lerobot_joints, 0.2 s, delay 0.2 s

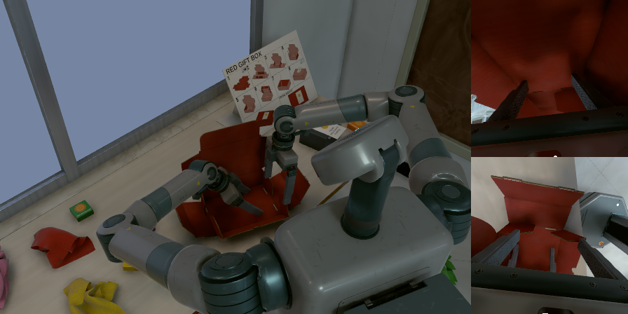R joints 84 32 -99 99 -91 76 -23, 579 -120 88, -8 9 -99, -100 -1 8, 128. L joints 60 26 -81 88 -93 51 -39, 609 -46 19, 0 -64 -77, 100 0 0, 95. Torso joints 795. Base. Camera -373 414 1233, 68 -28 -68, -38 -93 0
{"right_j1.pos": 83.9, "right_j2.pos": 31.7, "right_j3.pos": -99.0, "right_j4.pos": 99.1, "right_j5.pos": -90.7, "right_j6.pos": 75.9, "right_j7.pos": -23.0, "right_grip.pos": 100, "left_j1.pos": 60.4, "left_j2.pos": 25.8, "left_j3.pos": -81.2, "left_j4.pos": 87.6, "left_j5.pos": -92.8, "left_j6.pos": 50.7, "left_j7.pos": -38.7, "left_grip.pos": 74, "t1.pos": 794.8, "forward.pos": 0.0, "left.pos": 0.0, "turn_left.pos": 0.0}

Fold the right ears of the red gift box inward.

{"right_j1.pos": 84.3, "right_j2.pos": 31.1, "right_j3.pos": -98.8, "right_j4.pos": 96.8, "right_j5.pos": -92.2, "right_j6.pos": 75.3, "right_j7.pos": -24.4, "right_grip.pos": 100, "left_j1.pos": 59.9, "left_j2.pos": 25.2, "left_j3.pos": -81.9, "left_j4.pos": 86.6, "left_j5.pos": -93.5, "left_j6.pos": 50.7, "left_j7.pos": -38.8, "left_grip.pos": 75, "t1.pos": 793.7, "forward.pos": 0.1, "left.pos": 0.1, "turn_left.pos": 0.0}
